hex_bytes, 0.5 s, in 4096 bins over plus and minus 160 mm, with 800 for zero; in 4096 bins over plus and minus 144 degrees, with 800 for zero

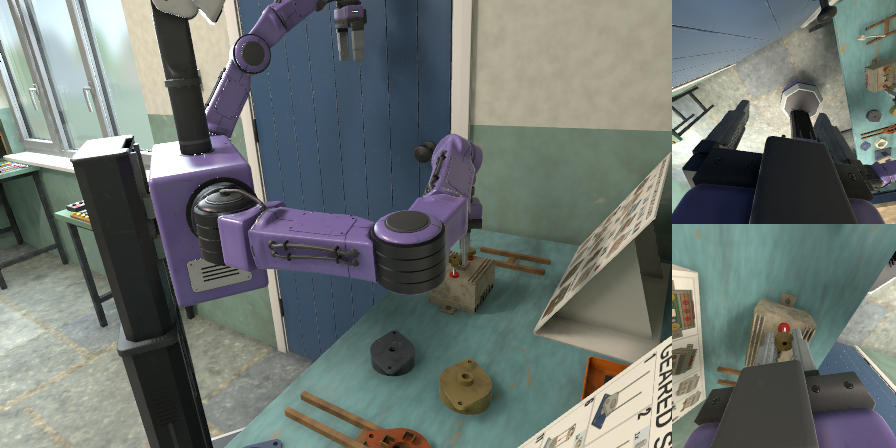R 210 430 833, 0 100 0, -99 0 14, 25. L 39 40 1317, 0 100 0, 34 0 -94, 94. Base. Camera 543, -3 37 93, 100 8 0

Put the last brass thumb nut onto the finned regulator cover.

7FF7FB8988008007FCFFC800800800800800800000800800800
